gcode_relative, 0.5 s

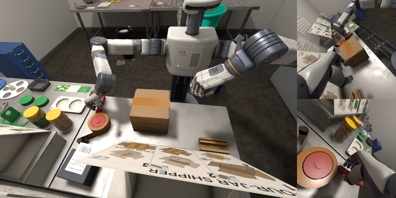R 502 -492 54, -5 -3 -100, 12 -99 2, 25, tips 15 26 125, 21 65 126, 4 67 125, -12 65 122, -28 69 109. L 513 15 250, -1 0 -100, -4 100 0, 21, tips 15 -22 124, 15 -72 125, 6 -43 75, -10 -40 66, -21 -39 60. Base. Camera 882 -111 635, -63 -14 -76, -16 99 -5

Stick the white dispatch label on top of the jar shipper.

T1 G91 G1 X19.1 Y5.8 Z58.3 A5.3 B-4.8 C-12.2 S15.3
T1 M100 (thumb) 0.2 4.5 0.5
T1 M100 (index) 0.0 -5.3 0.5
T1 M100 (middle) 0.0 -2.7 1.0
T1 M100 (ring) 0.0 -3.1 0.2
T1 M100 (little) -0.1 -3.1 0.2
T2 G91 G1 X0.0 Y0.0 Z0.0 A0.0 B0.0 C0.0 S20.4
